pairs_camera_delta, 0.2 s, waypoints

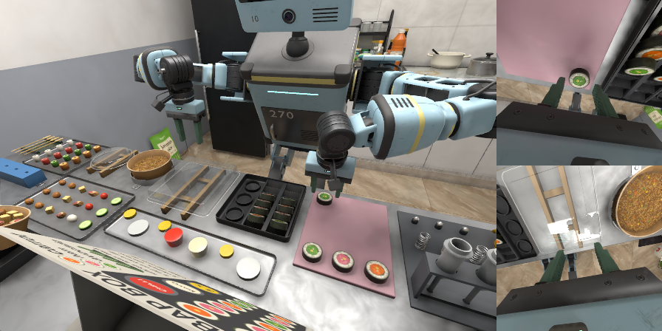R -182 -86 742, 5 84 53, -92 -18 36, 56. L 215 68 647, 15 67 73, -92 -18 35, 53. Base. Camera 1273, -5 -84 -54

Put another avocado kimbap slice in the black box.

R: position x=+0 y=+0 z=+0 rotation rx=+0.0 ry=-0.2 rz=-0.3 | L: position x=+1 y=+23 z=+14 grip=-6 | base forward=+0 left=+0 turn_left=+0.0
